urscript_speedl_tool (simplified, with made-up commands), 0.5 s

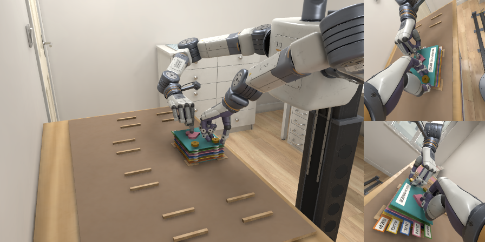R 23 441 976, 17 86 -48, 29 -51 -81, 0, tips 21 44 81, 17 48 125, 6 43 75, -10 40 66, -22 39 60. L 101 443 914, 0 100 0, 80 0 -60, 29, tips 15 -25 124, 24 -69 125, 6 -69 125, -10 -40 66, -22 -39 59. Base. Camera 518, -1 39 92, 100 2 0

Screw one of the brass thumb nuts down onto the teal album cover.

right: speedl(in_tool([0.000, 0.000, 0.000, 0.00, 0.00, 0.00]), a=5)
right: rq_move(255)
right: set_thumb([0.000, 0.000, 0.000])
right: set_index([0.000, 0.000, 0.000])
right: set_middle([0.000, 0.000, 0.000])
right: set_ring([0.000, 0.000, 0.000])
right: set_little([0.000, 0.000, 0.000])
left: speedl(in_tool([0.000, -0.002, 0.001, 0.00, 0.00, -1.54]), a=5)
left: rq_move(177)
left: set_thumb([0.000, 0.000, 0.000])
left: set_index([0.000, 0.000, 0.000])
left: set_middle([0.000, 0.000, 0.000])
left: set_ring([0.000, 0.000, 0.000])
left: set_little([0.000, 0.000, 0.000])
set_base([0.000, 0.000, 0.000])
